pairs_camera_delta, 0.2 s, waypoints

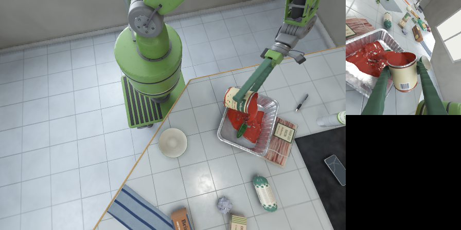R 332 -76 644, -41 80 44, -71 2 -70, 100. Camera 769, 0 -23 -97

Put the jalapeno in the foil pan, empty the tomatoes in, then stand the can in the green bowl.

position x=+0 y=+3 z=+1 rotation rx=+3.0 ry=-5.3 rz=-0.8 grip=-12
